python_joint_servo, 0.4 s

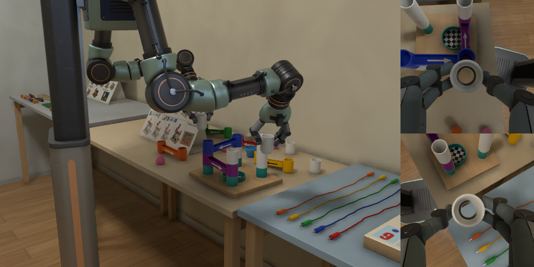R joints 3 12 96 42 -93 13, 450 -187 223, 7 50 -86, 99 -14 0, 32, tips 0 -24 145, 12 24 147, -12 25 146. L joints -16 10 115 39 -89 19, 356 161 220, 11 -49 -86, -98 -22 0, 32, tips 0 25 145, 12 -25 146, -12 -24 146. Torso joints 886. Base. Camera -113 -1244 566, 30 92 -26, 95 -32 -1
right.servo_j([0.053, 0.214, 1.682, 0.739, -1.630, 0.219])
right.gripper.move(0.032)
right.move_thumb(0.000, -0.024, 0.145)
right.move_index(0.012, 0.024, 0.147)
right.move_middle(-0.012, 0.025, 0.146)
left.servo_j([-0.274, 0.179, 2.007, 0.677, -1.559, 0.333])
left.gripper.move(0.032)
left.move_thumb(0.000, 0.025, 0.145)
left.move_index(0.012, -0.025, 0.146)
left.move_middle(-0.012, -0.024, 0.146)
torso.move(0.886)
base.move(0.000, 0.000, 0.000)

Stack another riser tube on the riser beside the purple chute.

right.servo_j([0.052, 0.212, 1.684, 0.735, -1.632, 0.220])
right.gripper.move(0.017)
right.move_thumb(0.000, -0.012, 0.141)
right.move_index(0.012, 0.015, 0.144)
right.move_middle(-0.012, 0.016, 0.144)
left.servo_j([-0.241, 0.011, 1.929, 0.518, -1.561, 0.251])
left.gripper.move(0.017)
left.move_thumb(0.000, 0.013, 0.142)
left.move_index(0.012, -0.016, 0.144)
left.move_middle(-0.012, -0.015, 0.143)
base.move(0.000, 0.000, -0.001)
